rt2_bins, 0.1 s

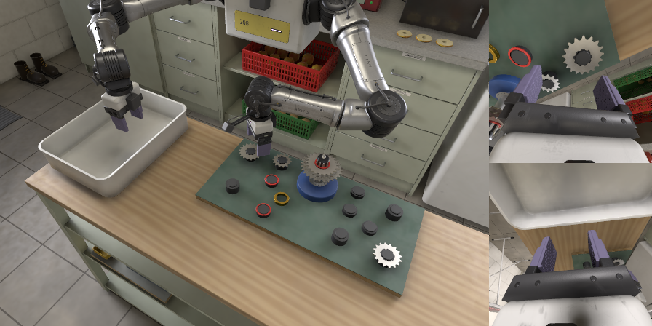R 602 -151 191, 0 0 -100, -100 -6 0, 55. L 407 168 100, 0 1 -100, -69 -72 0, 88. Base. Camera 1103 520 813, -60 -35 -72, -50 87 0

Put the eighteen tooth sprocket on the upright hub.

0 128 128 128 128 128 128 106 128 123 122 128 128 128 16 128 128 128
